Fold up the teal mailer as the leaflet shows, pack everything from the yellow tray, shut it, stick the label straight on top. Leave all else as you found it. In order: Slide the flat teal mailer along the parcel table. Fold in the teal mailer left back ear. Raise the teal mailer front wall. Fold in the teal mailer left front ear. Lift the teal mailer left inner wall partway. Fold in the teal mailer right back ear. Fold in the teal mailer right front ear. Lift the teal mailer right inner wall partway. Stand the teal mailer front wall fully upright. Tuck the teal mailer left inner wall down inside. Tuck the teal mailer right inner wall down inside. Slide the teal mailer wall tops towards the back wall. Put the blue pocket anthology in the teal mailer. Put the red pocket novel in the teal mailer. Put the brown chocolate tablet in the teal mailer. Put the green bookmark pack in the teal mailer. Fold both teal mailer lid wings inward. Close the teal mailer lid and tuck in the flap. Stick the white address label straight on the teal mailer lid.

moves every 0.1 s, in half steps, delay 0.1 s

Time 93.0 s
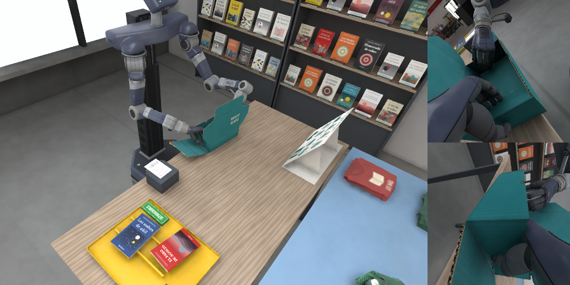C542 R503769548555574461568488572000t516542622i521554626m503553626r487554620l472553609e405752595 L537759590496600495568506573042t515481624i521425626m503424626r488424622l473422609e514736663

L505514504509500495500t500495500i500506500m501502499r500506500l500505500
L505518504509500492500
L505518504509500492500t500496500i500500499r500501500l500505500
L506516506509500492500t500496500i500498500l500505500
L506514506506500494500l500505500
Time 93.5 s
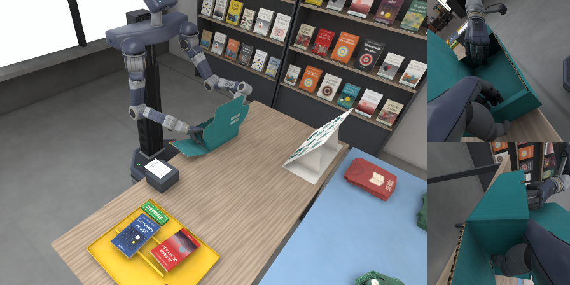C542 R503769548555574461568488572000t516542622i521554626m503553626r487554620l472553609e405752595 L539763591503600503568496573034t515476624i521427625m504426625r488428622l472429609e514736663

L505510504498500501500t500496500l500505500
L505504504490500511500t500496500l500505500
L504500502485500514500t500496500l500501500
L504498502483500515500t500496500
L504498502483498515500t500497500
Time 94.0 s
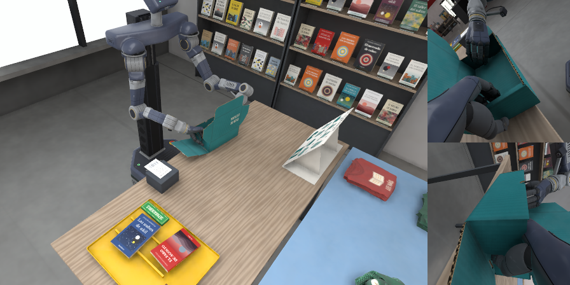C542 R503769548555574461568488572000t516542622i521554626m503553626r487554620l472553609e405753595 L539764592495600495569508572029t515470624i521426626m504426625r488427622l472432610e514737664

L505498504484498516500t500497500l500501500
L505498504484498516500t500497500
L504496502481500516500t501496499i500504499m500501500r500502499l500499500
L502498503481500516500t502482494i500511498m500505499r500504499
L502498503483498515500t504470487i499518496m500508498r500505499
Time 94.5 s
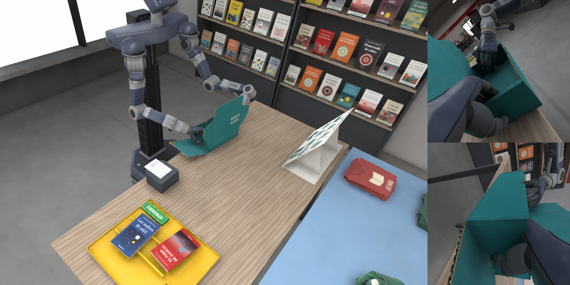C542 R503769548555574461568488572000t516542622i521554626m503553626r487554620l472553609e405753595 L540764592480596479566529570024t515467624i521429625m504427625r488428622l472429610e513738666

Lt504468484i499517495m500509497r500505499l500503499
Lt504469485i499517495m500508498r500505499l500505499
L498496497498500501500
Lt504470486r501506499
Lt504470485i500516495l501505500
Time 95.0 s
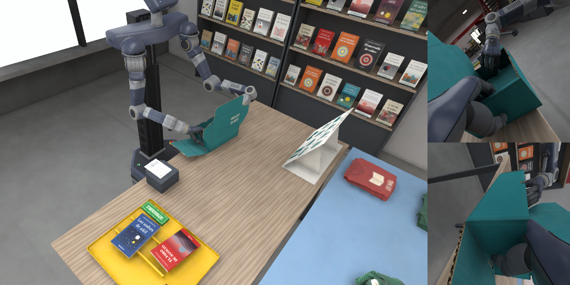C542 R503769548555574461568488572000t516542622i521554626m503553626r487554620l472553609e405753595 L540764593477594475565534569017t515464623i520432625m504431624r488430622l472430609e513738666

hold
L498496497502498499500t503476490i500512497m500505499r500504499l501503500
L497498495510498489500t501492497i500504499m500502499r500501500l500501500
L496498493521498481500t500501500i499499500m500499500r500499500l500499500
L494500494525498476500t500502500i499498500m500498500r500497500l499497500
L494502494527500475500i500497500m500497500r500497500
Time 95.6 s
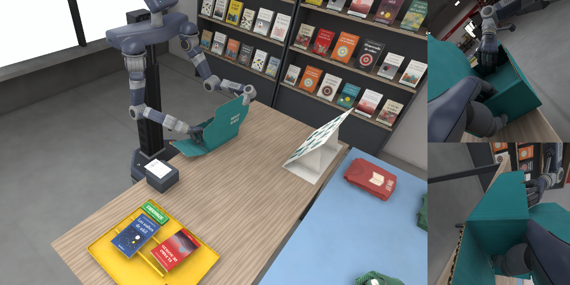C542 R503769548555574461568488572000t516542622i521554626m503553626r487554620l472553609e404752595 L540764592487598486567520572020t515466624i520431625m504430624r488430622l472430610e513737665

L494504494527500475500
L497504495525500476500r500501500
L498502497515500486500i500501500r500502500
hold
L501502502502500499500
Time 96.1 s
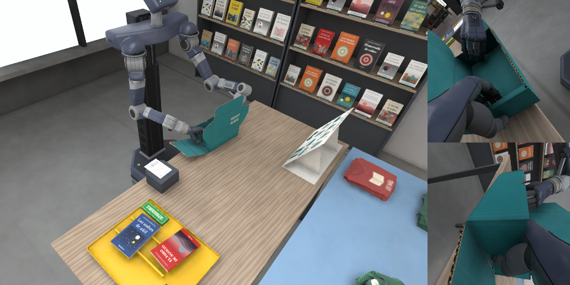C542 R503769548555574461568488572000t516542622i521554626m503553626r487554620l472553609e405752595 L539764592505600505568493573025t515468624i521428625m504427624r488428622l472427609e514736663

hold
L500500500
Lt500499501i500499500m500503501l501506500
hold
Lt500498500m500499500l501506500
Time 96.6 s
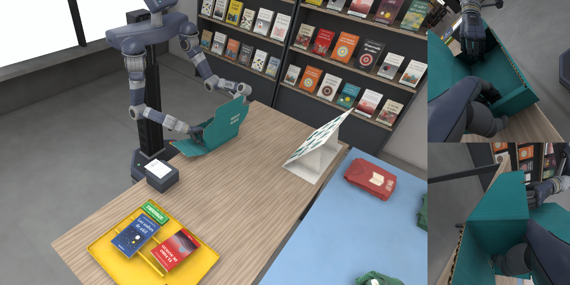C542 R503769548555574461568488572000t516542622i521554626m503553626r487554620l472553609e405753595 L539764592505600505568493573024t515467625i521428625m504428625r488429622l472432610e514736663

Lt500497499i500502500m500501500l500500499
Lt501484494i500509498m500505498r500503499l500498500
Lt503472487i500516496m500510497r500505499
Lt504468484i500518495m500511497r500506499
hold
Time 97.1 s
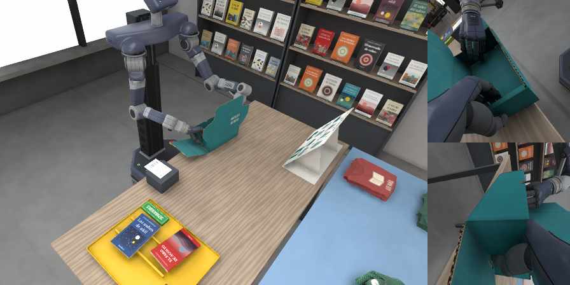C542 R503769548555574461568488572000t516542622i521554626m503553626r487554620l472553609e405753595 L540764592505600505568493573019t515464623i521431625m504429625r487430622l473431609e514736663

L498500501497498502500
L498500501491498508500r500505499
L497498499486500513500i499513496m500506498r500505499
L498496497486502515500t504473487
L496496498484500516500r501505499
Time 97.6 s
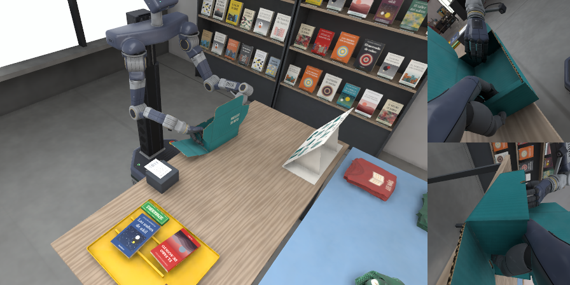C542 R503769548555574461568488572000t516542622i521554625m503552626r487554620l472553609e405753595 L540765593497600497568504573009t515459622i521436624m504435624r487434621l473431610e514737664

L496494498481500516500t504473487i500512496m500506498l500501500
L495496496481500516500r500505499l500503500
L494498494483502515500m501505499
L494498494483502515500i499510497r500505499l500503500
L494496494482500517500l500503499
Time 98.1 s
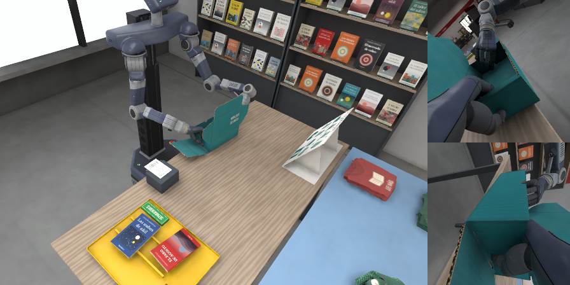C542 R503769548555574461568488572000t516542623i521554625m503552626r487554620l472553609e404753595 L541764593483597482566525571004t516458621i521439623m505437624r487436621l472432610e513738666

L494496494485500514500m500504498r501505498
L494496494491500508500
Ll500502500
Lm500503499r500504499
hold
hold
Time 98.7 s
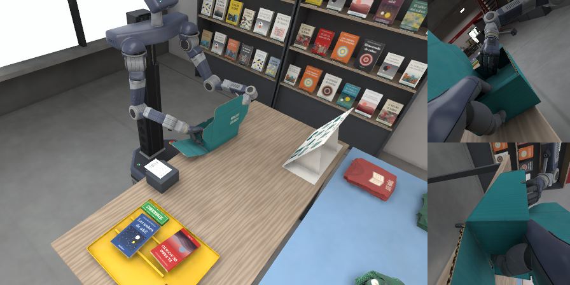C542 R503769548555574461568488572000t516542623i521554625m503552626r487554620l472553609e404753595 L540764593477595477565532569004t515458622i521440624m504438624r488437621l473431609e514737666

L492496491507498491500r500505498
L491498489518498480500
L488500488524498477500
L488504488525498476500l500502500
L490512487524498477500t503474487
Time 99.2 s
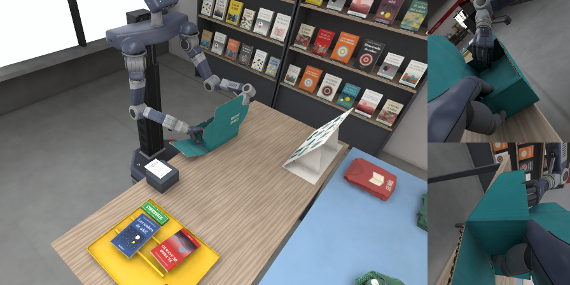C542 R503769548555574461568488572000t516542623i521554625m503552626r487554620l472553609e404753595 L540765593494600494568509573004t515458622i520440624m504438623r487438621l473434609e514737665

L491520489520500479500l500502500
L493522492514500487500r501503499
Lt504472485i500510496r500502500
L494520494
Lt504473486
R500522504
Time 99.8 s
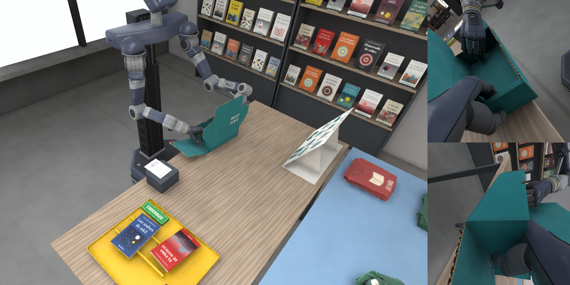C542 R503769548554574460568488572000t516542623i521554625m503552626r487554620l472553609e405752595 L540765593504600502568496573004t516458622i521440623m504438623r487437621l473436609e514736663

R500512504 Lr501503499
R500500504
R497494502
R491492501
R484496493
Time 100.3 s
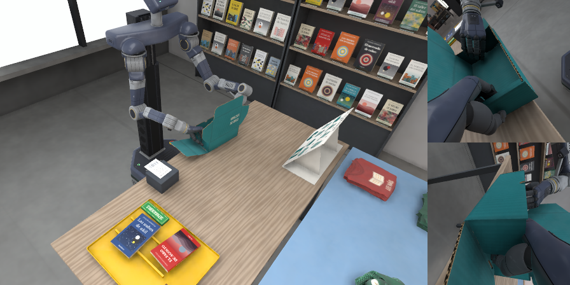C542 R502768548554574461568489573000t517542622i521554626m503552625r487554620l473553609e404753595 L540765592504600502568496573004t516458622i521440623m505438623r488437621l473436609e514736663

R480502489
R485504490
hold
hold
hold
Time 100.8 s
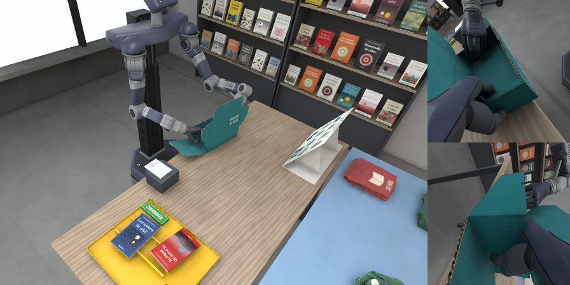C542 R500768547554574461568489573000t517542622i521554626m503553626r487554620l472554609e404753596 L540765592504600502568496573004t516457622i521439623m504437624r488436621l473435609e514736663

R495500496t501515494i499490496m501495498l500499500 L497516502t502486494i500506498m500502499r500502500
R494498494t501500500i500499500m500499500r500499500l500501500 L497514502504498500500t500499500i500501500m500501500r500501500l500500501
R494496494t500499500i500502500m500501500r500502500l500502500 L497512502t500501500i500499500m500499500r500499500l500498500
R496494493t500498500i500503500m500503500r500503500l500502500 L497508502t500502500i500497500m500497500r500497500l500497500
R495492496t499498499i500504499m500504499r500504500l500502500 L498500501t500503500i500496500m500496500r500496500l500496499
R496492500t499492500i500508500m500510499r500508501l498510500 L498496501t500514501i500490501m500491501r500492500l500492500
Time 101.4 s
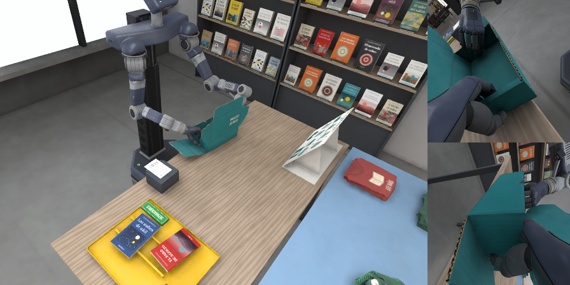C542 R499767546554574460568489573003t517539623i522557626m503556626r487557620l472557610e404753596 L540767592503600504568495573010t515460622i521435623m504434624r488433621l473432609e514737663

R497494502t498482501i500515500m500512499r500517501l500517499 L498494501t500524502i500480502m500483501r500485500l500487500
R497490502502500499500t498482501i500516500m500516500r500514501l500519500 L498494501t500530502i500474502m500481502r500478500l500482500
R493466504509504499500t499488501r500511501l501512500 Lt500524501m500482501l500484499
R489442509517506497500 L499500498498500501500t500515500i500492500m500491500
R486432513523506496500t500498501 Li500500499
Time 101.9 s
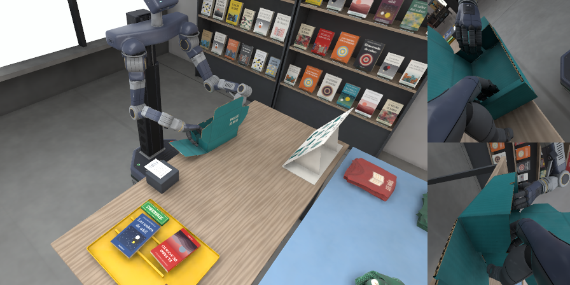C542 R498760547555575464569483570040t515520624i522575625m503574625r487575622l472577609e404752595 L540766592503600504568495573070t515494624i521408626m504410626r488410622l473410609e514736663

R484432512523508496500t500499500m501501500 L499500498l500498499
R482432513523508496500e498496473 L501500497498500501500l500498499
R479434512523508496500e496496477 L501500497
R471448510523508491500 L499500498
R465464511521508488500 L499500498498500501500
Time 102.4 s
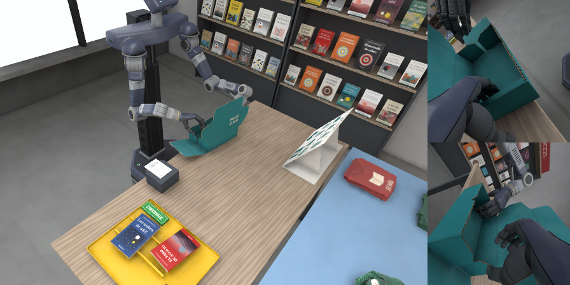C542 R493743550557579477573465559041t515519624i522575625m504575626r487575622l472577609e404752591 L540766591503600503568496573072t515497624i521409625m504410625r488409621l473407608e514736663

R455482510519510484500 L499502498
R449494511517512481500 L499500498498500501500
R446502511517512481500 L499500498
R447504508515510482500 L499500498498500501500
R447506508515510482500 L501500497
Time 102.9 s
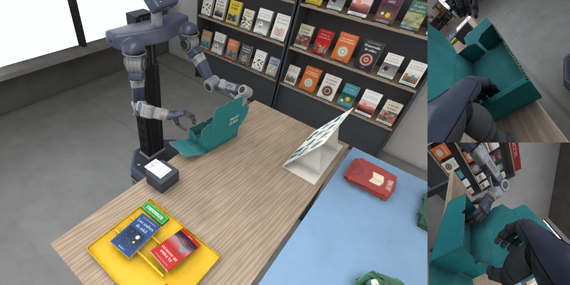C542 R479740553568572483570445544041t515519624i522575625m504575626r487575622l472577609e404753609 L540766590501600502568498573072t515497624i521409625m504410625r488409621l473407608e514736662

R445508509515510482500 L501500497498500501500
R446506511515510482500 L499500498
R446506511515512482500 L499500498
R445508509515512482500 L499500498498500501500
R449506509515510482500 L499500498
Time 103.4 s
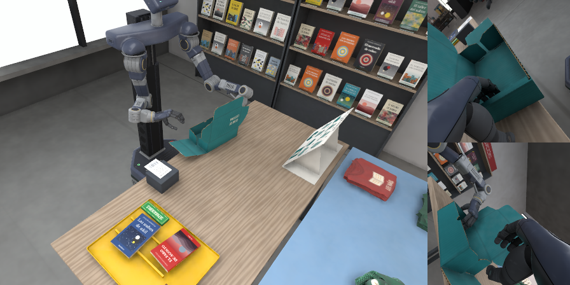C542 R465742556578561484563427528041t515519624i522575625m504575626r487575622l472577609e409750625 L540767589500600500568499573072t515497624i521409625m504410625r488409621l473407608e514735662

R468504505
R489502502503502498500 L500500500
hold
hold
hold
hold
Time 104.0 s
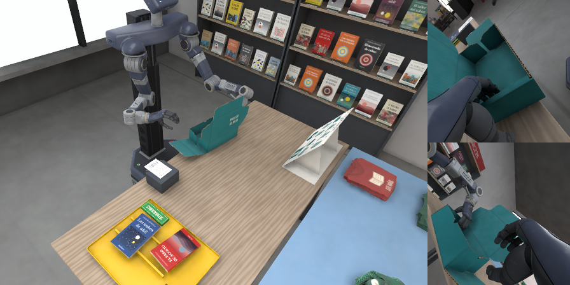C542 R461742556580558484560423523041t515519624i522575625m504575626r487575622l472577609e411749628 L540767588500600500568500573072t515497624i521409625m504410625r488409621l473407608e514735661

L498498504
R497500502
L498498504
R498498501
L498498501
hold
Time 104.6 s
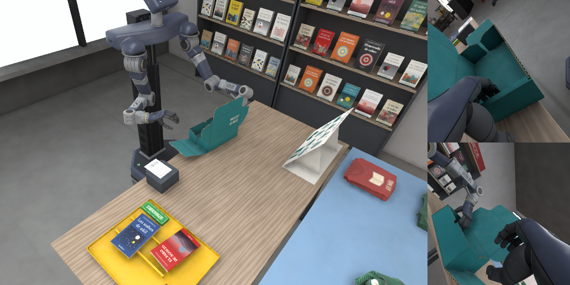C542 R461742556580558484560423523041t515519624i522575625m504575626r487575622l472577609e411749627 L540767589500600500568500573072t515497624i521409625m504410625r488409621l473407608e514735662

R491520496504502495500 L497504499
R476558486511506491500 L495510499500502500500
R466584478516508488500 L491516496
R464592477518510487500 L491518493500504500500
R464592477520510486500 L494514497
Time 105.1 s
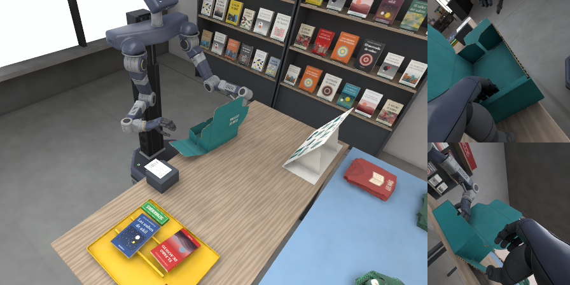C542 R455758552584552486554417511041t515519624i522575625m504575626r487575622l472577609e412750627 L539770588500600500569500572072t515497624i521409625m505411625r488409621l473407608e514736661

R465592476518510487500
R470588473516510488500 Lm499497501
R481582467517510490500 L498506501
R507556457514508492500 Lm499496501
R541518444 Li499500501
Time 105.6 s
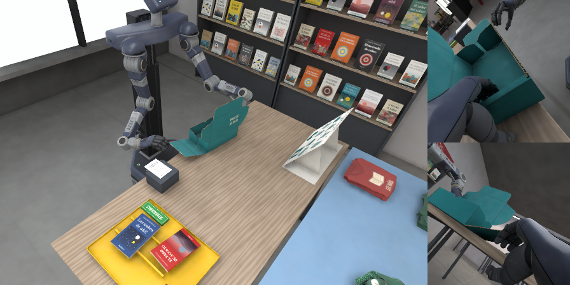C542 R450779544589544486544410493041t515519624i522575625m504575626r487575622l472577609e409752616 L539770587500600499570501572071t515497624i521410625m504412624r488409621l473407608e514736661

R548496451 Lm499495502
R526494478 Lm499494502
Li499499500
Lm500494501
Lm500493501
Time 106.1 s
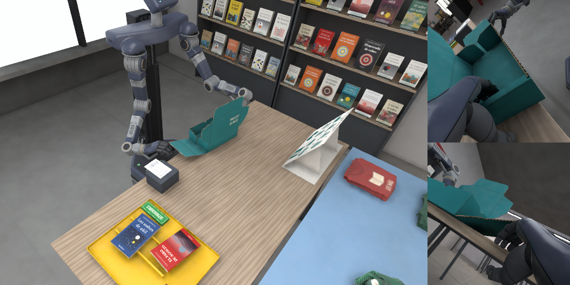C542 R457779537588544486544410493041t515519624i522575625m504575626r487575622l472577609e407753612 L539770587500600499570501572072t515497624i520409626m504411625r488409621l473407608e514736661

R504482502500498500500 Li501500500
R510452506501496497500 Lm499493501
R519434512500492496500 Lm499492501
R527432519499492494500
R535438524499490494500 Lm499492501
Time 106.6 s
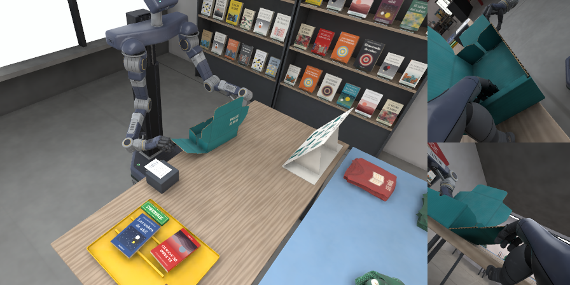C542 R461767540590542490542409495041t515519624i522575625m504575626r487575622l472577609e407752615 L539770588500600499570501572072t515497624i521409626m504411625r488409621l473407608e514736661

R541442527500486496500
R547450528501484497500 Lm499491501
R552458530500482500500i499500500
R558466531500480500500
R561476534499478498500 Lm499491501
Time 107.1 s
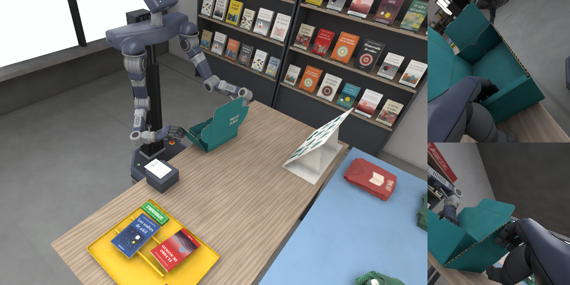C542 R475754548591541504541409502041t515519624i521574625m504575626r487575622l472577609e405752616 L539770588500600499570501572072t515497624i521409626m504410625r488409621l473407608e514736661

R555486530499478503500
R543490519498476513500i500501500
R535492508496474521500
R530496503494474525500
R527500503492476526500i501503501e493498432
